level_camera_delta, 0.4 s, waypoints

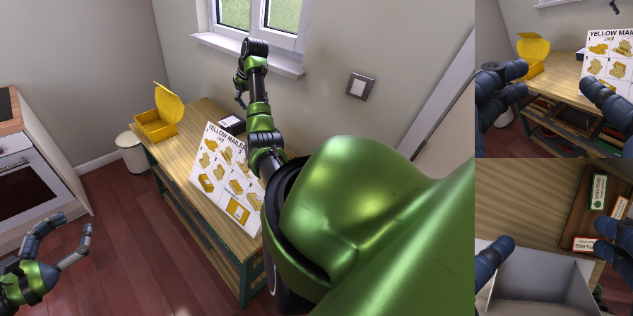R 70 449 819, 34 93 11, 88 -27 -39, 70, tips 0 -44 145, 12 43 147, -12 43 146. L -373 446 264, 17 -2 98, 95 26 -16, 45, tips 0 32 146, 12 -30 147, -12 -30 147. Base. Head -52 42. Camera 782, 0 67 74, 100 0 0

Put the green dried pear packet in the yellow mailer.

R647562472495499538501t500500500i500500500m500500500 L500500500500500500501t500500500i500500500m500500500 B500500500
